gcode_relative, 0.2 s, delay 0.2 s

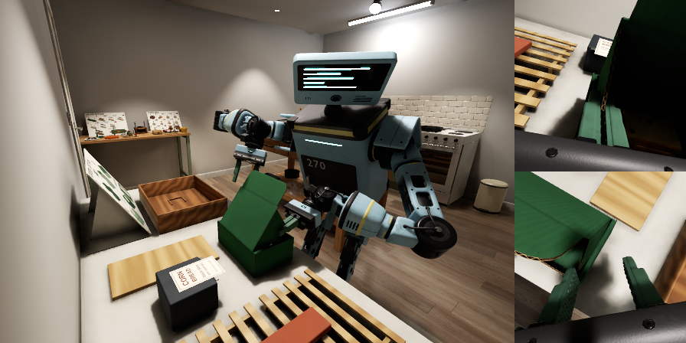R 498 -102 196, 51 14 -85, 53 -83 18, 51. L 544 116 110, 97 -10 -23, -9 -100 3, 3. Base. Camera 1026 519 488, -66 -69 -30, -72 69 1

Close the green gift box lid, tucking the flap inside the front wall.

T1 G91 G1 X22.6 Y1.6 Z19.0 A-3.4 B2.7 C12.4 S64.8
T2 G91 G1 X0.0 Y0.0 Z0.0 A0.0 B0.0 C0.0 S4.1
